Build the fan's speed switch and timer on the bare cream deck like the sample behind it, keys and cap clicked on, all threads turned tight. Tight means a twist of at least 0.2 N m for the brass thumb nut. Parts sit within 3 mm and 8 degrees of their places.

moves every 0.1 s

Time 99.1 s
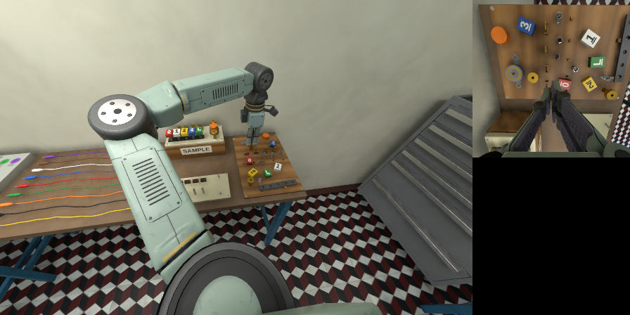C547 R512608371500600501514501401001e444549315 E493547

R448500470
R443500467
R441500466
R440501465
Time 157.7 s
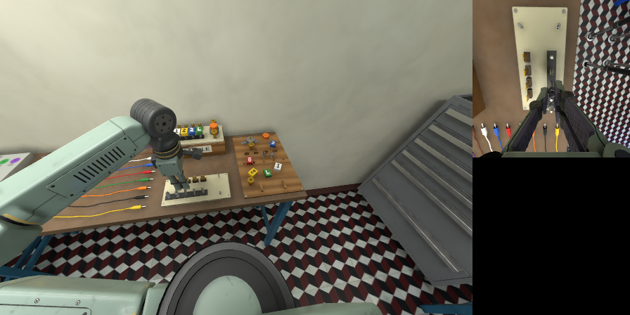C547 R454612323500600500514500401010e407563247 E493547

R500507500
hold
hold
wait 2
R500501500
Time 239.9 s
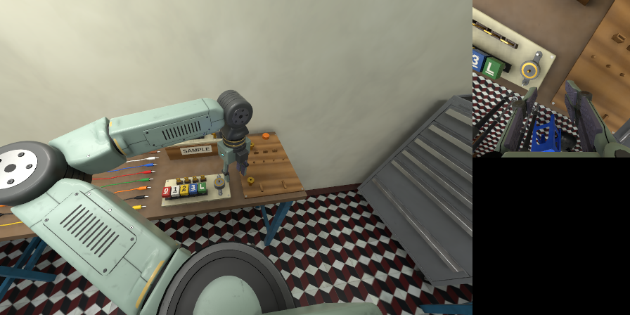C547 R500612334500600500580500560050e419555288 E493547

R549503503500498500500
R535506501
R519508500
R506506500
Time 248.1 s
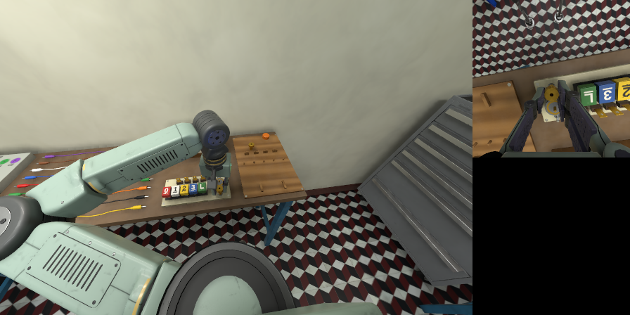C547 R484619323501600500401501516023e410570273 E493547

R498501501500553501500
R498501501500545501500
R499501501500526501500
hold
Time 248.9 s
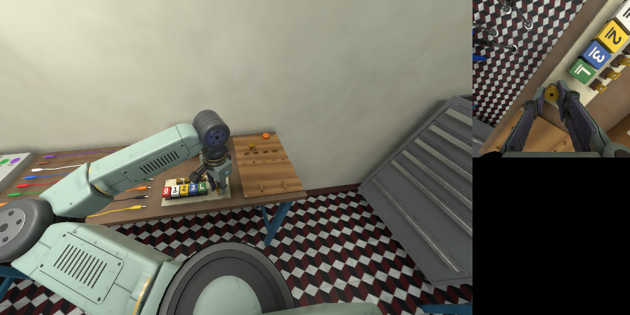C547 R484619323500600500429500570025e410575274 E493547

R499500501500482501500
R500500500500466501500
R501500499500451500500
R500500499500443500500
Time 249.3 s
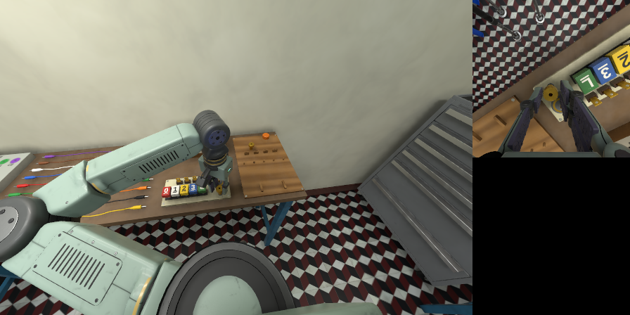C547 R484619323500600500406500535032e410571274 E493547

R500499499500439500500
R500499499501438500500
R500500499501438500500
R500500500501439500500e503475492
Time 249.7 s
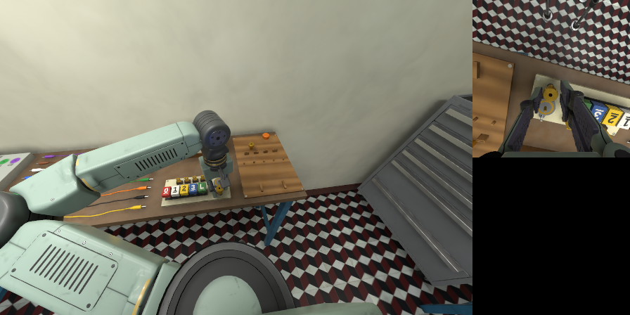C547 R484619323500600500413500451032e410563271 E493547

R500500500500439499500
R500499500500438499500
R500499500500438500500
R500500500500438500500e505479495
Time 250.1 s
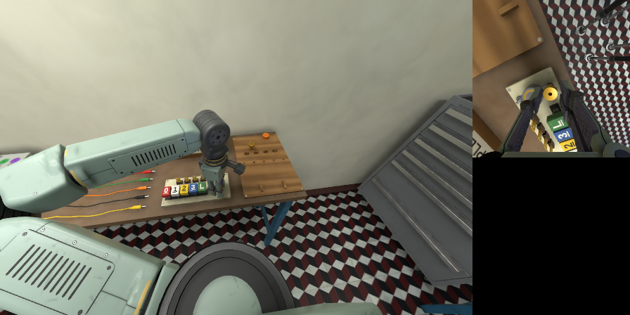C547 R484619323500600500482500402032e413552268 E493547

R500500500501439500500e502493498
R500500500501439500500e500498498
R500500500501438500500e499502499
R500499500500438500500e500499499
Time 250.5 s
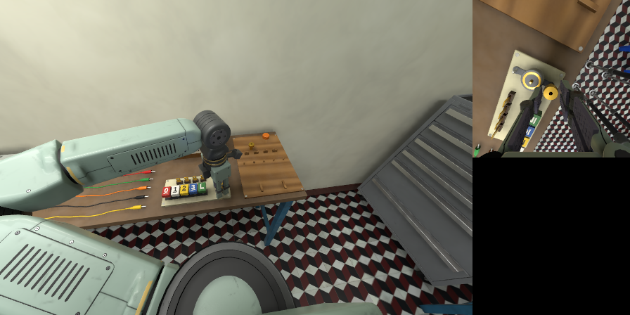C547 R484619323500600500564500423032e413550267 E493547

R500499500500439500500e499502501
R500500501500438500500e500498500
R500500500501439500500e499502500
R500500500501438500500e500500499
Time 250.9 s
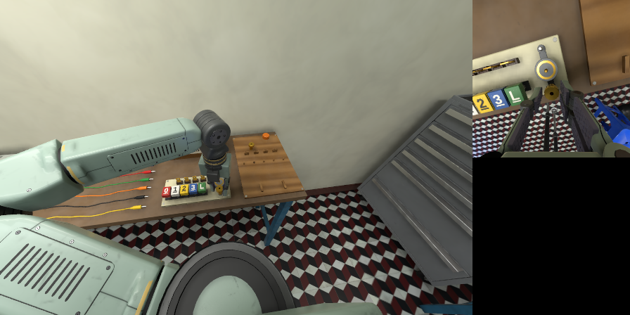C547 R484619323500600500600500498032e413550268 E493547

R500500500500438500500e499502500
R500500500500438500500e501498500
R500500500500438500500e499501500
R500499500500439500500e500499500
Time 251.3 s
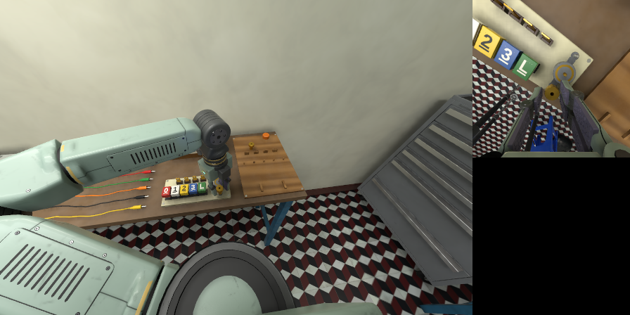C547 R484618323500600500565500576032e413550267 E493547

R500499501500439500500e499502501
R500500501500439500500
R500500501501445500500e505485496
R500500500501455500500
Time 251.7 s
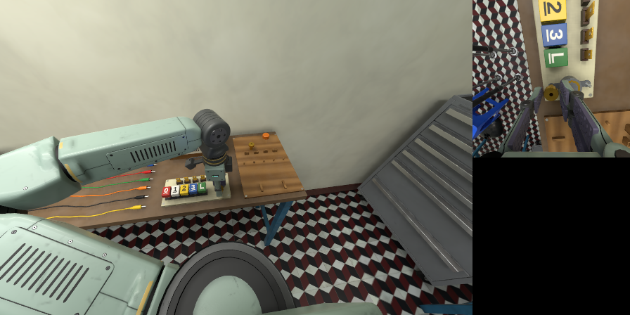C547 R484618324500600500487500599032e414547267 E493547

R500500500500474500500
R500500500500490500500
hold
R500500500
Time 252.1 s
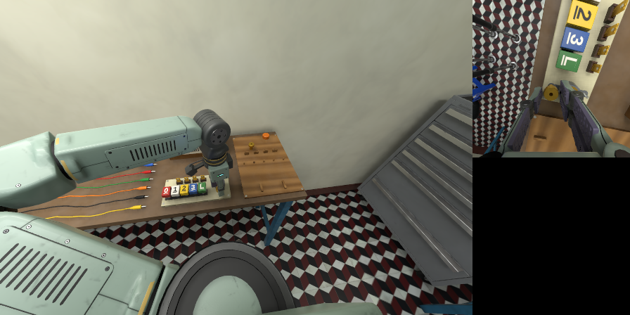C547 R484618323500600500464500593032e415544266 E493547

R500500500500501500485
hold
R500500500500504500500
R500500500500517500500
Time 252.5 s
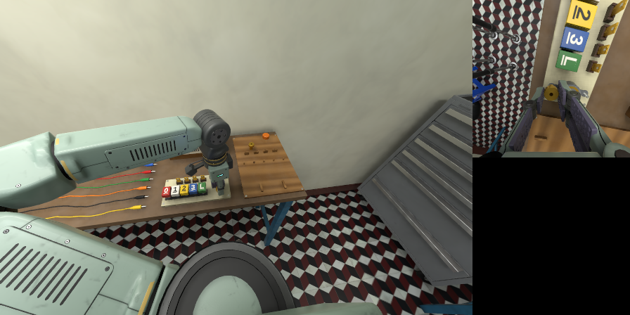C547 R484618323500600500466500594024e415544266 E493547

R500500501500533500500
R499500501499548500500e492523506
R499500501500557500500
R499500501500561500490
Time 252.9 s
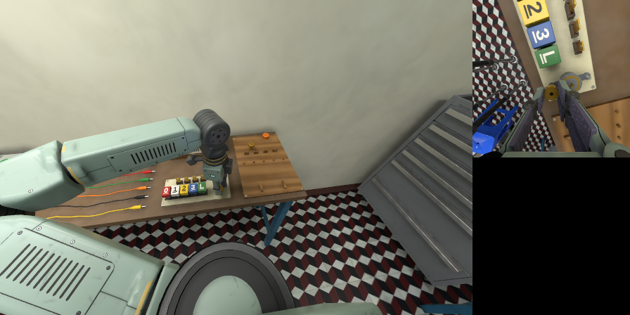C547 R484618323500600500527500596023e413552268 E493547

R499500501500561500500
R499500501500562500500e495526507
R499500501500563500500
R500500500500562500500
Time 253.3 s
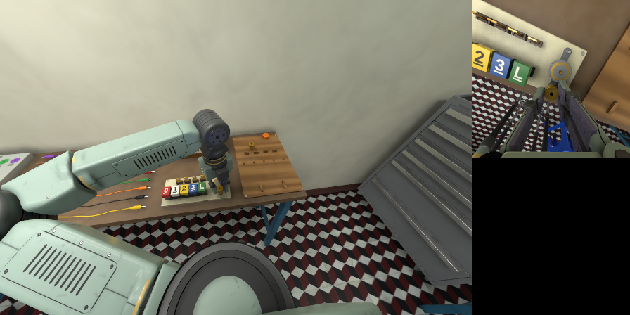C547 R484618323500600500591500542023e411562271 E493547

R500500500500562500500
R500500500500561500500e499523507
R500500500500561500500e499512503
R499500500500561500500e501502501
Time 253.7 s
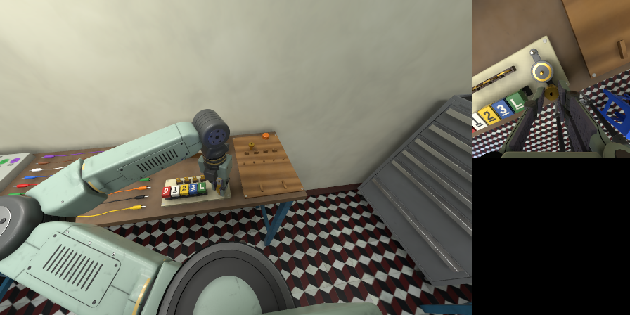C547 R484618324500600500591500458023e410570273 E493547

R499500500500563500500
R499500500500563501500e501496500
R499500500500561501500
R499500500500562501500e501496500
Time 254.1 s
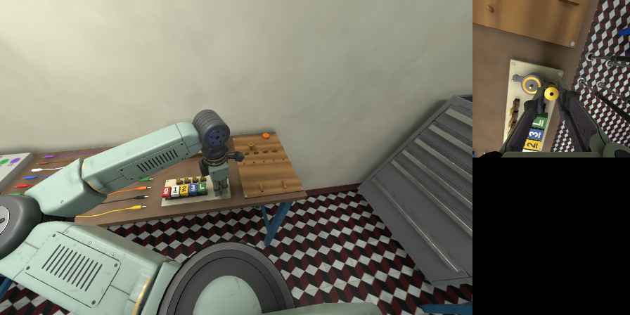C547 R484619324500600500526500403023e410570273 E493547

R499500500499562500500e500496499
R499500500500561500500
R499500500500561501500e499502500
R499500500500563501500e500498500
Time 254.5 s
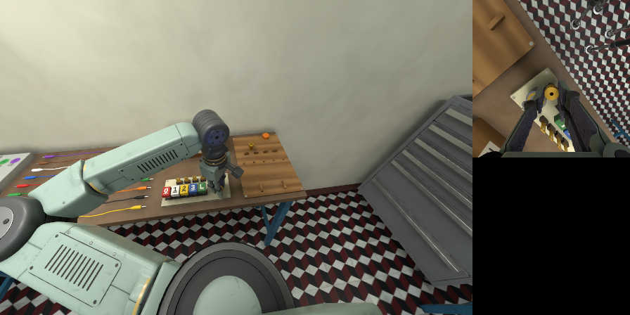C547 R484619324501600500442500419023e410571273 E493547

R499500500500562501500
R498500500500562501500e500495498
R498500500500561501500
R498500500500560501500e500503501
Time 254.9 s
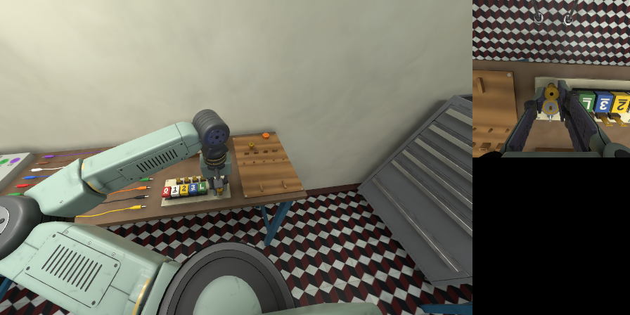C547 R484618324501600500400501493023e410570273 E493547

R498500500500560501500e500497499
R498500500500554501500
R498500500500544501500e500503501
R498500501500527501500
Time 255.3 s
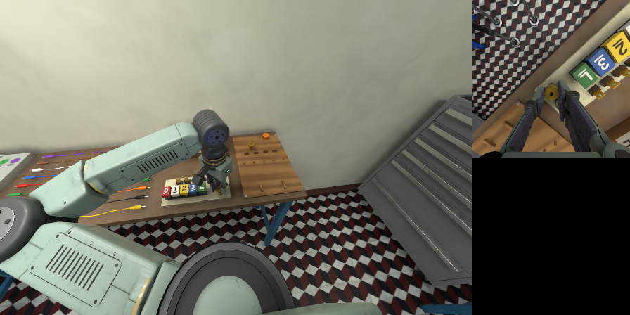C547 R484619323501600500423501564023e410572273 E493547

hold
hold
hold
R498500501500499501510
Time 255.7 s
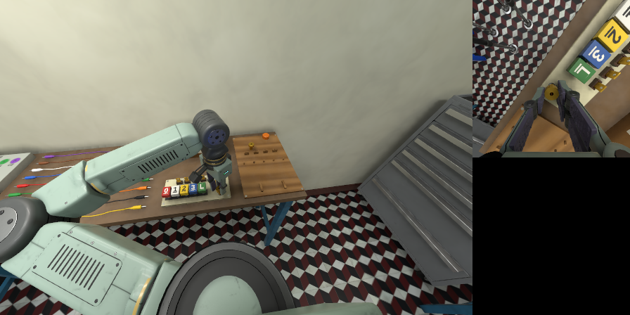C547 R484619323501600500429501571023e410572274 E493547

R498500501500496501509
R499500500500482501500
R500500499501466500500
R501500499501451500500
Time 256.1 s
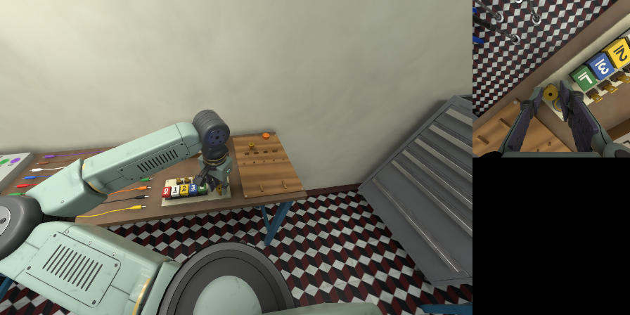C547 R484619323500600500410500544032e410570273 E493547

R500500499500442500500
R501500499500440500500
R500500500500439500500
R500500500500439500500
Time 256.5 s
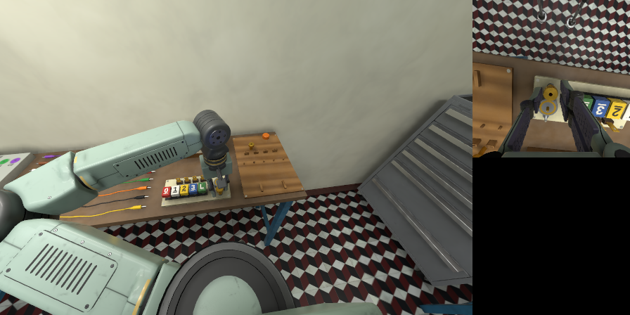C547 R484619323500600500408499461032e411562271 E493547

R500500500501438500500e504473491
R500500500501439500500
R500500500501439499500
R500500500500437499500e502493497
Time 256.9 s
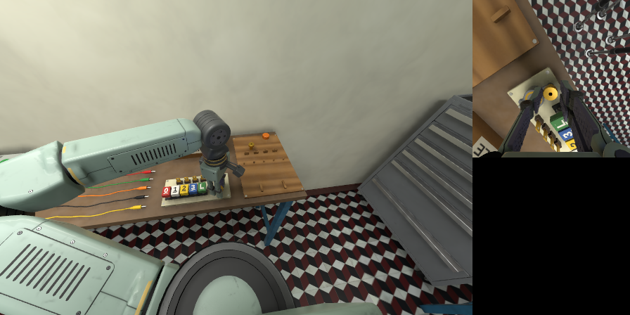C547 R484619323500600500470500404032e413551268 E493547

R500499500500439500500
R500500500500438500500e499501500
R500500500501439500500e500499499
R500500500501438500500e498505500
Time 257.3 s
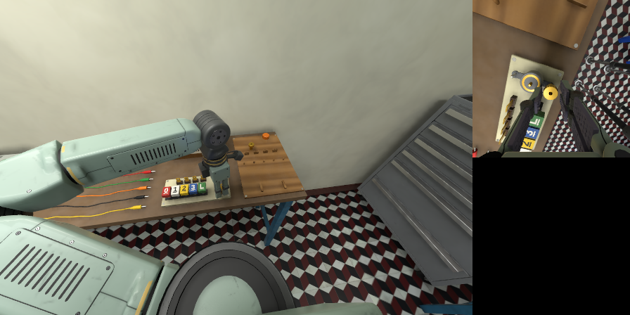C547 R484619323500600500554500416032e413550268 E493547

R500500500500438500500e500498499
R500500500500438500500e499503501
R500500500500438500500e500498500
R500500500501439500500e499502500
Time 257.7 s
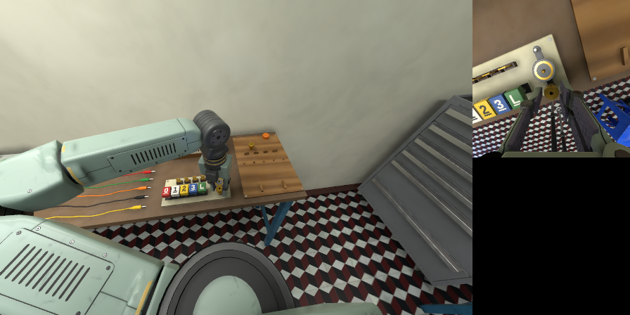C547 R484619323500600500599500488032e413550268 E493547

R500500500500439500500e501498500
R500500500500439500500e499503500
R500500500500439500500e501498500
R500500500501438500500e499503500
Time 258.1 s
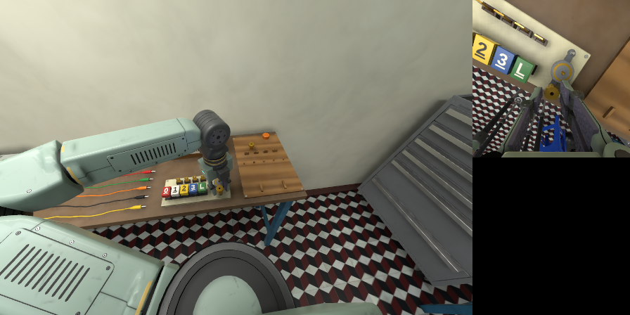C547 R484619323500600500573500568032e413550267 E493547

R500500500500439500500e500499500
R500500501500439500500e499503501
R500500501500439500500e501498501
R500500501500446500500
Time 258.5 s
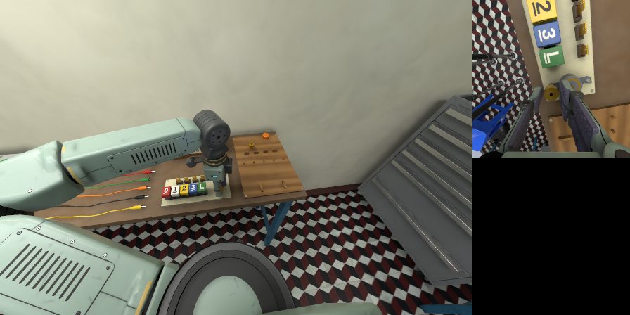C547 R484619323500600500497500600032e413551268 E493547

R500500500500455500500
R500500500500473500500
R500500500
R499500500500498500500
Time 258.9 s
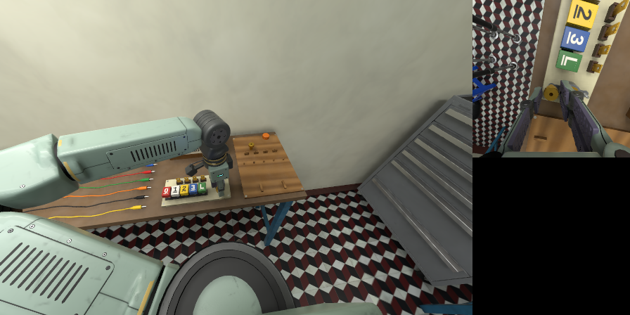C547 R484619324500600500464500593032e415546267 E493547

hold
R500500500500500500485
R501500500500501500500
R500500500500504500500
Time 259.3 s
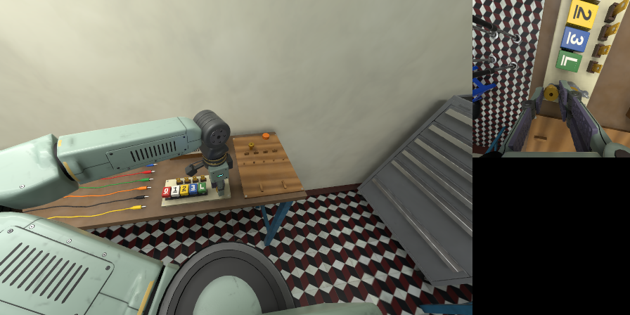C547 R484619323500600500465500594024e415546267 E493547

R500500500500518500500e496511502
R500500501500533500500
R500500501500548500500
R500500501500556500500
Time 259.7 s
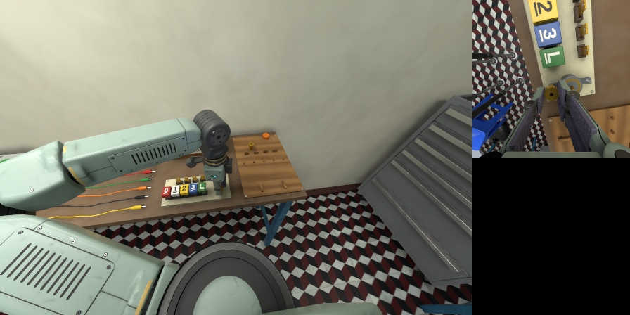C547 R484619323500600500516500599023e413551268 E493547

R500500501500561500490e492528506
R500500500500562500500
R500500500500562500500
R500500500500561500500
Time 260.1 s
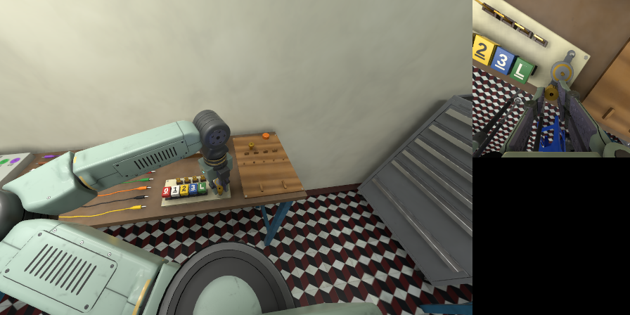C547 R484619324500600500586500552023e411561271 E493547

R500500500499562500500
R500500500499562500500
R500500500499563500500e499524508
R499500500500562500500e500506501
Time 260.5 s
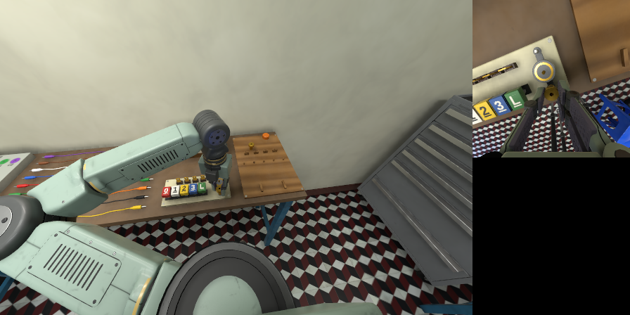C547 R484619324500600500594500467022e410570273 E493547

R499500499500561500500
R499500499500562500500e501501500
R499500499499562501500e500496500
R499500499499561501500
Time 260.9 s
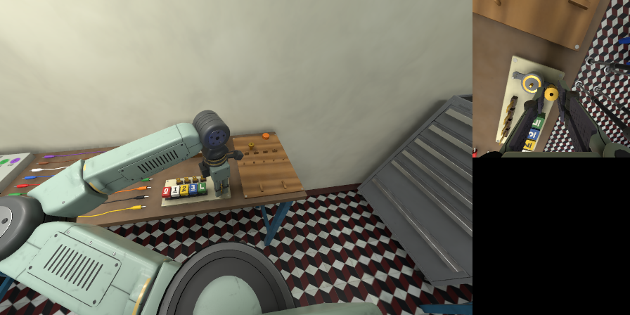C547 R484619324500600500536500407022e410570273 E493547

R499500500499561501500e499496499
R498500500500562501500e500495498
R498500500500562501500
R498500500499562501500e500500501
